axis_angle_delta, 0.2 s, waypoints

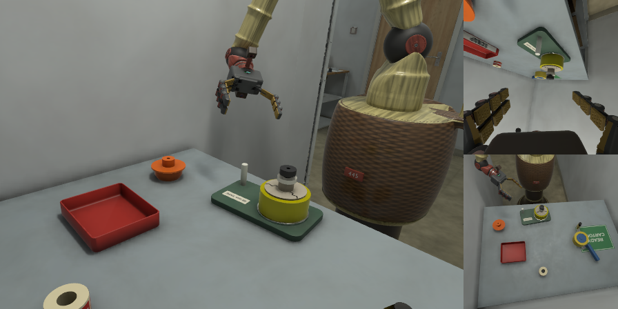R 498 -161 195, 52 77 -38, -85 49 -16, 132. Base. Camera 1083 379 396, -64 -67 -37, -74 67 6

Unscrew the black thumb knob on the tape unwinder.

position: 1.0 2.8 0.4; rotation: -0.23 0.91 0.35 11.5; gripper: 9.2
base: 0.0 0.0 0.0
